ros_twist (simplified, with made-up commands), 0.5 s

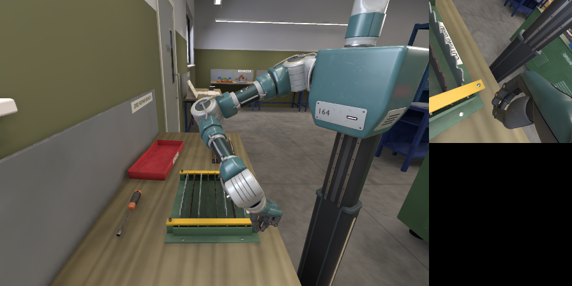R 302 -29 80, 1 -1 -100, -100 -9 -1, 0, tips 15 38 124, 24 53 125, 6 52 125, -10 43 55, -22 42 51. Base. Camera 669 304 553, -47 -80 -38, -86 50 2

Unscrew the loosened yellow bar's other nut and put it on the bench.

twist: {linear: {x: 0.019, y: 0.038, z: -0.069}, angular: {x: 0.00, y: -0.02, z: -1.34}}
gripper: {position: 0.000}
thumb: {thumb_x: 0.000, thumb_y: 0.004, thumb_z: -0.002}
index: {index_x: 0.000, index_y: 0.000, index_z: 0.000}
middle: {middle_x: 0.000, middle_y: 0.000, middle_z: 0.000}
ring: {ring_x: 0.000, ring_y: 0.000, ring_z: 0.000}
little: {little_x: 0.000, little_y: 0.000, little_z: 0.000}
cmd_vel: {linear: {x: 0.000, y: 0.000}, angular: {z: 0.000}}
